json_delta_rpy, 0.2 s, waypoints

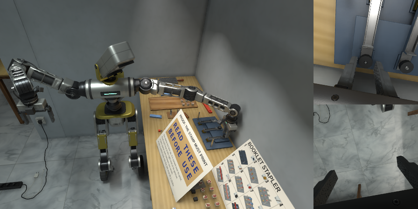R 317 -340 324, 0 0 -100, 0 100 0, 110. L 301 736 65, 0 1 -100, -100 4 0, 31. Base. Camera 1097 106 1009, -77 14 -63, 16 99 4

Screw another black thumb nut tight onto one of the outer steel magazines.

{"right": {"position": {"x": 0.0, "y": 0.1, "z": 0.0}}, "left": {"position": {"x": 0.0, "y": 0.0, "z": -4.0}, "rotation": {"roll": 0.0, "pitch": 0.0, "yaw": 24.5}}}
